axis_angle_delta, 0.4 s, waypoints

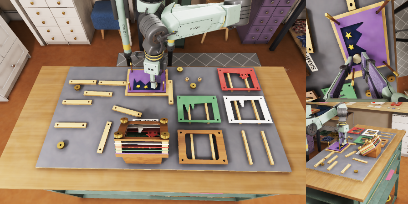R 541 -63 917, -1 0 -100, -88 48 1, 22. Base. Camera 997 -160 1508, -52 10 -85, 22 98 -2

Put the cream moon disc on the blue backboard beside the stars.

position: 0.0 0.0 -0.9; rotation: -0.67 -0.10 0.73 0.1; gripper: 1.8
base: 0.0 0.0 0.0
